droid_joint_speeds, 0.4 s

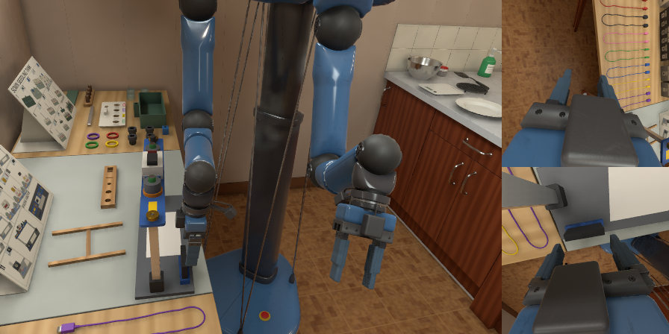R joints -38 18 83 -6 -100 85, 463 50 98, 7 -8 -99, -75 -66 0, 89. L joints 33 18 116 11 -100 4, 541 465 313, 56 14 -81, 47 -87 18, 51. Torso joints 770. Base. Camera 1064 508 813, -76 -39 -52, -49 87 8

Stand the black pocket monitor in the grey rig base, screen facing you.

[-0.05, -0.01, 0.02, 0.00, -0.01, 0.05, 0.05, 0.00, 0.00, 0.00, 0.00, 0.00, 0.00, 0.45, 0.000, 0.000, 0.000, 0.000]
